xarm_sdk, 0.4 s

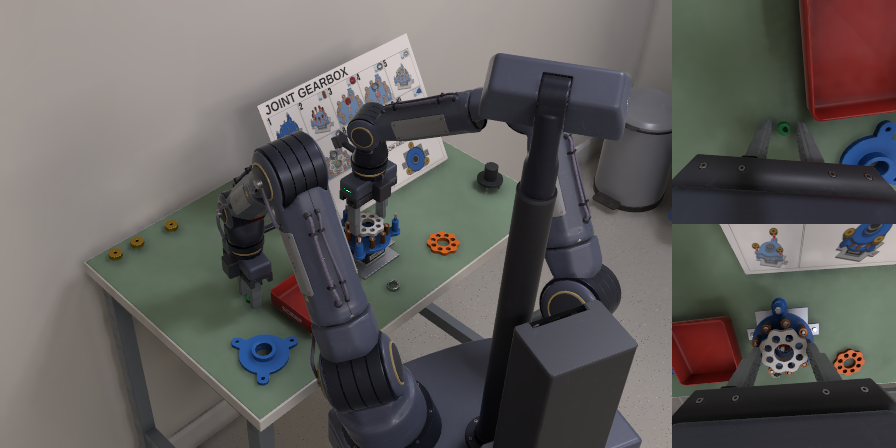R 458 9 99, 0 0 -100, 36 -93 0, 62. L 434 265 14, 0 0 -100, -99 -17 0, 33. Base. Camera -775 595 1282, 69 -29 -66, -39 -92 0
right.set_servo_cartesian([458.4, 8.8, 98.6, 180.0, 0.3, 21.3])
right.set_gripper_position(481)
left.set_servo_cartesian([434.5, 265.4, 13.7, 179.7, 0.1, -80.4])
left.set_gripper_position(258)
base.move(0.0, 0.0, 0.0)

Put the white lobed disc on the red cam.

right.set_servo_cartesian([457.9, 8.8, 99.0, 180.0, -0.2, 21.3])
right.set_gripper_position(596)
left.set_servo_cartesian([434.7, 265.6, 13.9, 179.8, 0.1, -80.4])
